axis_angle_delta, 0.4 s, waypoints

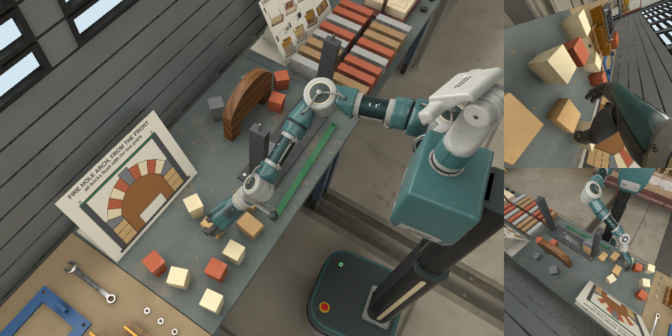R 581 199 89, 53 -10 -84, 17 98 -1, 70, tips 15 4 124, 24 89 126, 6 89 125, -10 40 66, -22 39 60. Base. Camera 239 658 1369, 22 -46 -86, -90 -43 1

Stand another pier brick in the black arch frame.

position: 1.1 -0.7 -5.5; rotation: 0.84 0.54 -0.01 0.5; gripper: 7.0; thumb: 0.0 0.0 0.0; index: 0.0 0.0 0.0; middle: 0.0 0.0 0.0; ring: 0.0 0.0 0.0; little: 0.0 0.1 0.0
base: 0.0 0.0 0.0
